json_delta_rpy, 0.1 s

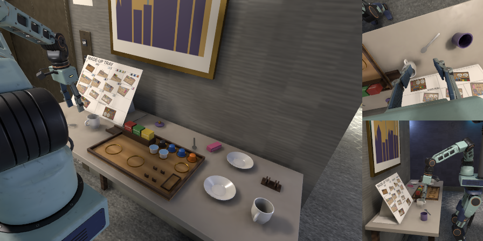R 406 495 109, 16 -1 -99, -2 100 -1, 69. Base. Camera -70 -339 521, 77 43 -46, 53 -84 10

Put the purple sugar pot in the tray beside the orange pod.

{"arm": {"position": {"x": -3.3, "y": 21.4, "z": 0.3}, "rotation": {"roll": 0.5, "pitch": -0.6, "yaw": 3.8}}}
